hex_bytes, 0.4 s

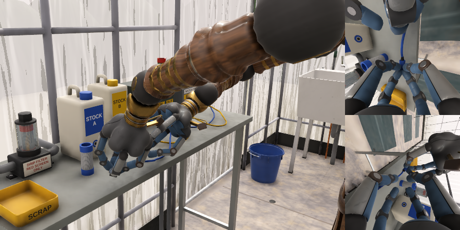R -73 378 930, -68 44 -59, -70 -63 34, 37, tips 0 -28 179, 28 0 179, 0 28 179, -28 0 179. L -155 407 835, -37 88 31, 93 35 14, 6, tips 0 15 176, 17 -2 176, 3 -11 175, -9 1 175. Base. Camera 462, 1 29 96, 100 -2 0

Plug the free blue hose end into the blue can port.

84C7FDA4C80D8097FBCF18008008008008008008008008008008008007FB7ED7C797698981BFFF8008008007F280C7FF7EF8028047FB7F380B800800800
